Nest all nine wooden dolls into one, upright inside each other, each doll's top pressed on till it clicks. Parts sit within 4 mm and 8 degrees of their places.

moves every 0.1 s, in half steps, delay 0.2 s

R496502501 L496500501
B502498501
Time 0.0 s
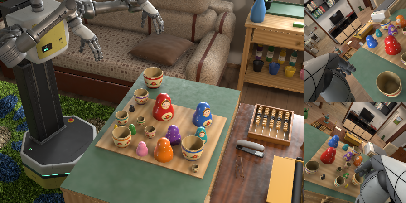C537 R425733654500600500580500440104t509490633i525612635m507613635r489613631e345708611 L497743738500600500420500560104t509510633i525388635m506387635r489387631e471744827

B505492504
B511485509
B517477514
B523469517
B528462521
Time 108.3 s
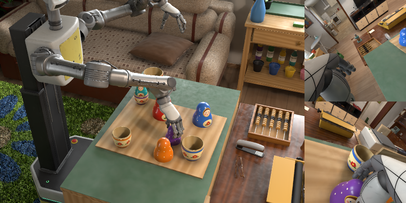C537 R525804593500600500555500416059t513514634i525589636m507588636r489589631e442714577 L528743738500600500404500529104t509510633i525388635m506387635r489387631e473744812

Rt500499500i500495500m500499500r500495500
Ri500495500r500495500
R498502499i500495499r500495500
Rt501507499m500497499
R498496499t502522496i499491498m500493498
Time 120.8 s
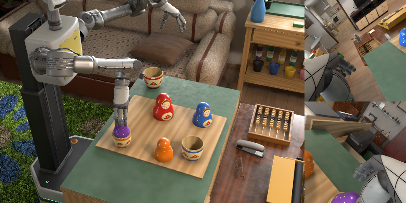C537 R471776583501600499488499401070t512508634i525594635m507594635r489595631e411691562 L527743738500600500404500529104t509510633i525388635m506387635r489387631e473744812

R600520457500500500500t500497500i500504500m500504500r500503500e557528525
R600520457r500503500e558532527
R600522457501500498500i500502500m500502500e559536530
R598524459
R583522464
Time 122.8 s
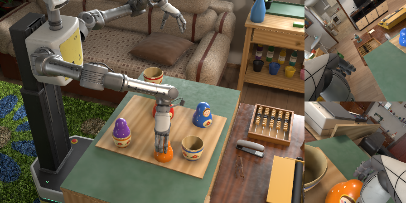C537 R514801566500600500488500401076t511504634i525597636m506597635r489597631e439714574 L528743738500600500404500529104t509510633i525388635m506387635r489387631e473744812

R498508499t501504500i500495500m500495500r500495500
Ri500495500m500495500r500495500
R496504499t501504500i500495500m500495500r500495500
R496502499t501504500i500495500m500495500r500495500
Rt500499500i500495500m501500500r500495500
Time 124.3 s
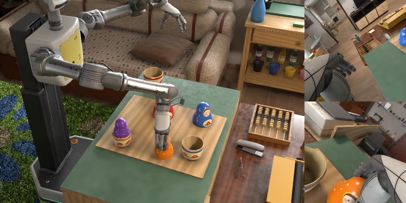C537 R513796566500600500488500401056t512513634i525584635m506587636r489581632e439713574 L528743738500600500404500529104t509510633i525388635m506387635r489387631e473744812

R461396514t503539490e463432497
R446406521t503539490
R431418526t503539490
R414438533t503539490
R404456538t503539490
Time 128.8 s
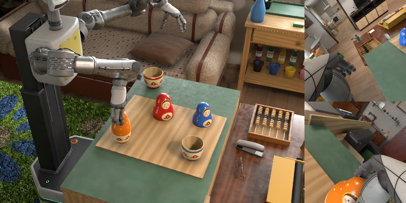C537 R465778586498600499488499401056t512513634i525584635m506587635r488579631e411691562 L528743738500600500404500529104t509510633i525388635m506387635r489387631e473744812

R512490496500496500500t504539491
R533482491500490500500t504539491
R559474485501484498500t504539491
R580472480501480498500t504539491
R594472476501476498500t504539491
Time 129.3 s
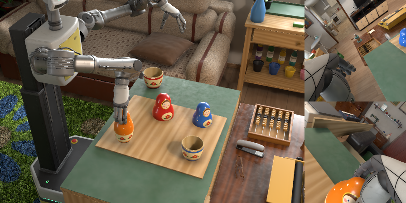C537 R469776585498600499493499400056t512513634i525584635m506587635r488579631e412691562 L527743738500600500404500529104t509510633i525388635m506387635r489387631e473744812

R600472476501474498500t504539491
R602472475499474497500t504539491e534500523
R601474474499474497500t504539491e537500526
R601474474499474497500t504539491
R601476474501476496500t504539491
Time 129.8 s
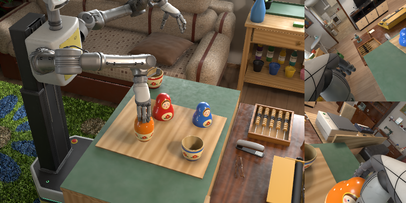C537 R495768579498600500514500401056t512513634i525584635m506587635r488579631e418691566 L528743738500600500404500529104t509510633i525388635m506387635r489387631e473744812

R603476473501476496500t504539491
R603476473499474496500t504539491
R603478473499474496500t504539491
R602480475499474496500t504539491
R601484474499474497500t504539491
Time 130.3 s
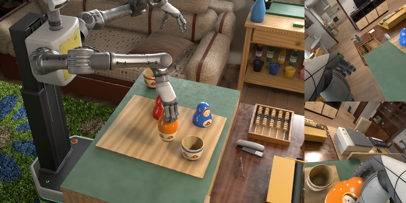C537 R522762572498600500536501407056t512513634i525584635m506587635r488579631e428695572 L528743738500600500404500529104t509510633i525388635m506387635r489387631e473744812

R594490476499476497500t504539491
R573502481499482496500t504539491
R547512487499486496500t504539491
R522510493t504539491
Rt504539491
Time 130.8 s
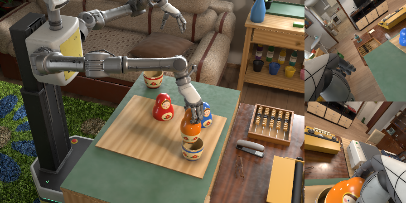C537 R545760566498600500553501415056t512513634i525584635m506587635r488579631e443705582 L528743738500600500404500529104t509510633i525388635m506387635r489387631e473744812

Rt504539491
Rt504539491
Rt504539491
Rt504539491
R496504501t504539491
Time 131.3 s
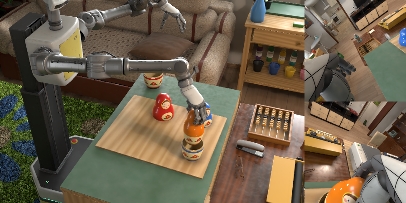C537 R547761566500600500555500416056t512513634i525584635m506587635r488579631e444707583 L527743738500600500404500529104t509510633i525388635m506387635r489387631e473744812

R497518501t504539491
R497536501498500499500t504539491
R497554501t504539491
R496562501t504539491
R496564501t504539491
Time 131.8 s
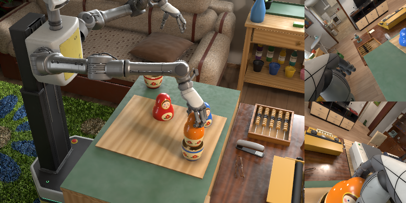C537 R547766566500600499555499416056t512513634i525584635m506587635r488579631e445709583 L528743738500600500404500529104t509510633i525388635m506387635r489387631e473744812

R496558501t504539491
R496544501t504539491
R496534501t504539491
R496524501t504539491
R496524499t503530495i499483497m500490498r500496499
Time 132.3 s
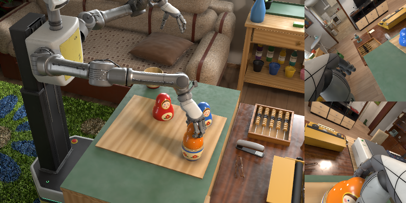C537 R547780566500600499555499416056t512513634i525584635m506587635r488579631e446715582 L528743738500600500404500529104t509510633i525388635m506387635r489387631e473744812

R496516499t501510499i500494499m500496499r500499500
R496508499t500499500i500501500m500501500r500501500
R496502501
Ri499501500m500501500r500501500
Rt500501500i500501500m500501500r500501500
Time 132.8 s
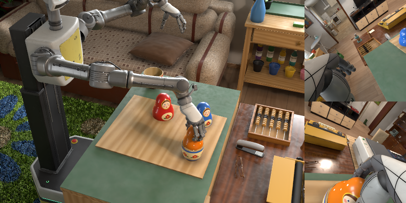C537 R547784566500600499555499416060t512511634i525585635m507588635r488580631e446718582 L528743738500600500404500529104t509510633i525388635m506387635r489387631e473744812

Rt500498500i500503500m500503500r500504500
Rt499494500i500507500m500507500r500509500
Rt499493500i500509500m500509500r500515500
Ri500508500m500508500r501513500
Rt500498500m500503500
Rm500499500
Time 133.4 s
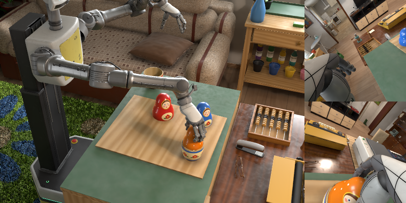C537 R547785566500600499555499416073t511506634i525593635m507596636r488590631e446718582 L528743738500600500404500529104t509510633i525388635m506387635r489387631e473744812

Rt500501500r500501500
hold
hold
R496478501
R496456501
R496440499
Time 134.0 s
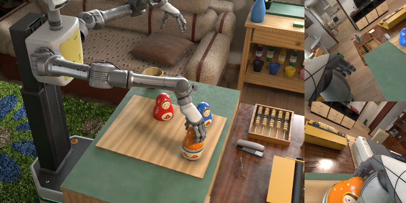C537 R547784566500600499555499416077t511504634i525597635m507597636r489598631e446718582 L528743738500600500404500529104t509510633i525388635m506387635r489387631e473744812

R496440501
R500454513500496500500
R505476527500492500500t500499500i500501500m500501500r500502500
R514492556500486500500
R520500581500482500500m500502500
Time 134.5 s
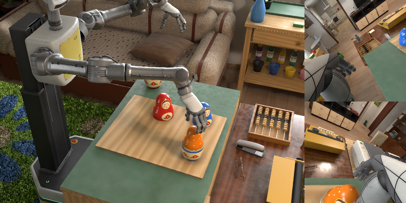C537 R547771568500600499556499417077t511504634i525597635m507597636r489598631e445712582 L527743738500600500404500529104t509510633i525388635m506387635r489387631e473744812

R525508602500478500500t500498500i500502500m500502500r500501500
R528512610501474498500i500501500
R528514612503474499500t500497500i500502500m500502500r500502500
R527514609502474501500t500499500
R528516610500474500500t500498500i500502500m500502500r500502500
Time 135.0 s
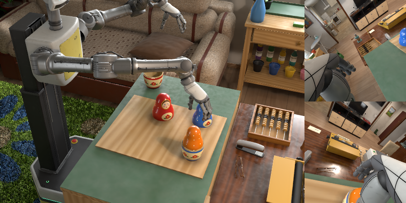C537 R554772591500600499571499429081t511502634i525599635m507600636r489600631e449711589 L528743738500600500404500529104t509510633i525388635m506387635r489387631e473744812

R528520610501474498500
R526524605501474498500
R524528598503476499500
R518530574502480501500
R510532548500486500500
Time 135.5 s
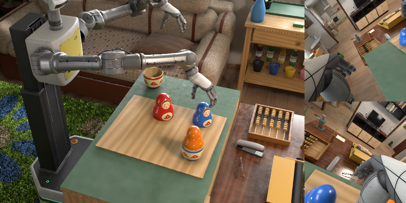C537 R562777620500600499585500447085t510500634i525601636m507602636r489602631e457716603 L528743738500600500404500529104t509510633i525388635m506387635r489387631e473744812

R503520522501492498500
hold
hold
hold
R496518499
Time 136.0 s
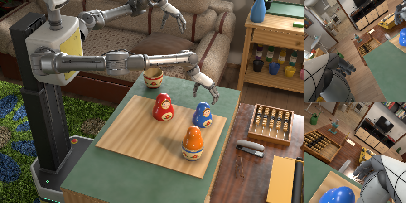C537 R565782629500600500589500455085t510500634i525601636m507602636r489602631e460721610 L528743738500600500404500529104t509510633i525388635m506387635r489387631e473744812

R496538499
R497556497
R497562497
R496562499
R496552501t500502500i500499500m500499500r500499500
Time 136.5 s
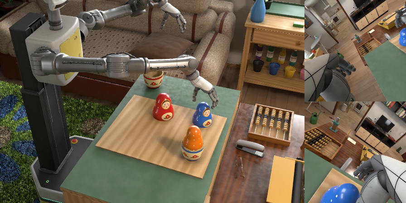C537 R565790629500600500589500455085t510500634i525601636m507602636r489602631e461724610 L528743738500600500404500529104t509510633i525388635m506387635r489387631e473744812

R494536498t501505500i500495500m500495500r500495500
R494522498t501505500
R496510499t501505500i500495500m500495500r500495500
R496506501t501505500i500495500m500495500r500495500
R496504501t501505500i500495500m500495500r500495500
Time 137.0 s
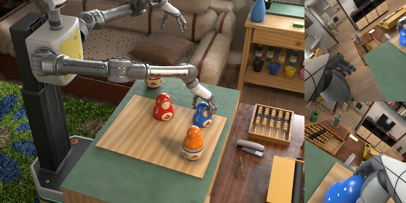C537 R565800629500600500589500455076t511505634i525597636m507597636r489598631e461730610 L528743738500600500404500529104t509510633i525388635m506387635r489387631e473744812

R496504499t501505500i500495500m500495500r500495500
Rt500500501i500495500m500500499r500495500
R496502499t500507500i499497500m500498499r500495500
Rt501523498i499490499m500494499
Rt503537494i499483498m500490499
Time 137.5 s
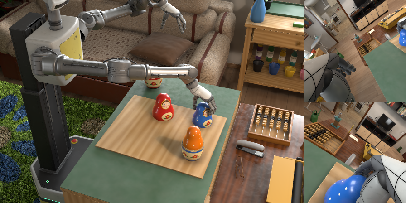C537 R565801629500600500589500455069t511507634i525591635m507593635r489590631e461731610 L528743738500600500404500529104t509510633i525388635m506387635r489387631e473744812

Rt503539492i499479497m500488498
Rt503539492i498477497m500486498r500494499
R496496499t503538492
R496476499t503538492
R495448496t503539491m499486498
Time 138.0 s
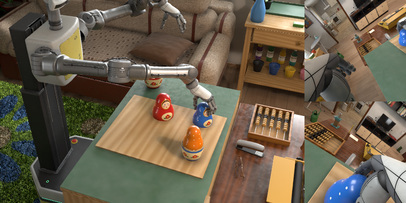C537 R565801629500600500589500455065t512511634i526591635m507593635r489587631e461731610 L528743738500600500404500529104t509510633i525388635m506387635r489387631e473744812

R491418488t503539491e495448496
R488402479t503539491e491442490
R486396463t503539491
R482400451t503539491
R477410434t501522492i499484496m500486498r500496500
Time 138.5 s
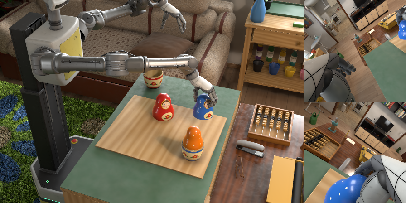C537 R564783626501600500589499455052t513519633i525585635m506590635r489586631e460721608 L528743738500600500404500529104t509510633i525388635m506387635r489387631e473744812

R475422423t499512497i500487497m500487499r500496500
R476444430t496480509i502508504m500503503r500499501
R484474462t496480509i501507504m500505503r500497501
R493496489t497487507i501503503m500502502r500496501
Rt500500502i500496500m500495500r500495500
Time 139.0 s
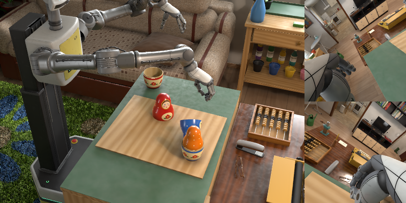C537 R559763610501600500589500455012t518543631i524568634m506575635r489580631e452710596 L527743738500600500404500529104t509510633i525388635m506387635r489387631e473744812

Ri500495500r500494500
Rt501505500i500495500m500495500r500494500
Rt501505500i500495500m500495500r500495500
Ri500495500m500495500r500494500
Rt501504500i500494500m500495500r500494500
